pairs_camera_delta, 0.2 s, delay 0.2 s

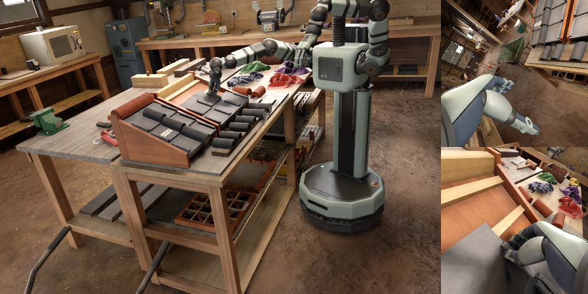R -56 -297 1868, -32 86 39, 34 -28 90, 6, tips 12 27 105, 17 46 105, 3 46 105, -10 45 102. L 349 -350 1421, 14 89 44, 74 -39 55, 81, tips 13 10 103, 18 -89 104, 3 -89 105, -11 -90 102. Base. Camera 1516, -14 -89 -44

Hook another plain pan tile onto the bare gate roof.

R: position x=+5 y=+3 z=-1 rotation rx=-1.5 ry=-1.0 rz=+0.4 grip=-6 thumb thumb_x=+3 thumb_y=+40 thumb_z=-23 index index_x=-1 index_y=-21 index_z=-12 middle middle_x=+1 middle_y=-16 middle_z=-9 ring ring_x=+1 ring_y=-5 ring_z=-2 | L: position x=+1 y=+0 z=+0 rotation rx=-0.1 ry=+0.0 rz=+0.0 | base forward=+0 left=+0 turn_left=+0.0
